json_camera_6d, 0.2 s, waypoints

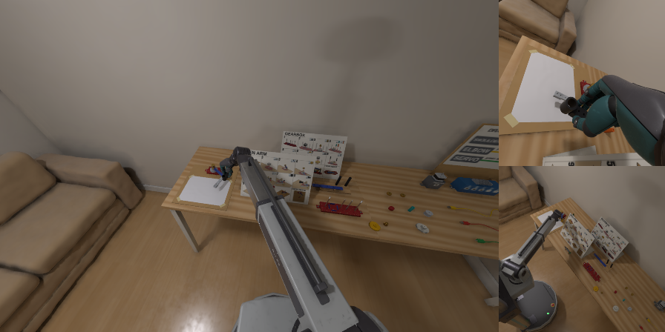R -131 50 977, 0 73 68, -77 -43 47, 15, tips 14 32 122, 23 62 123, 6 62 123, -8 29 64, -17 31 57. Base. Camera 872, 0 -73 -68
{"arm": {"position": [-0.131, 0.050, 0.977], "rotation": [-0.633, 0.528, -0.567, -0.774, -0.429, 0.465], "gripper": 0.015, "thumb": [0.014, 0.032, 0.122], "index": [0.023, 0.062, 0.123], "middle": [0.006, 0.062, 0.123], "ring": [-0.008, 0.029, 0.064], "little": [-0.017, 0.031, 0.057]}, "base": [0.000, 0.000, 0.000]}

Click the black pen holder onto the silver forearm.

{"arm": {"position": [-0.191, 0.060, 1.008], "rotation": [-0.577, 0.559, -0.596, -0.817, -0.399, 0.417], "gripper": 0.001, "thumb": [0.016, 0.049, 0.116], "index": [0.023, 0.054, 0.121], "middle": [0.006, 0.053, 0.119], "ring": [-0.008, 0.029, 0.063], "little": [-0.016, 0.031, 0.058]}, "base": [0.000, 0.000, 0.000]}
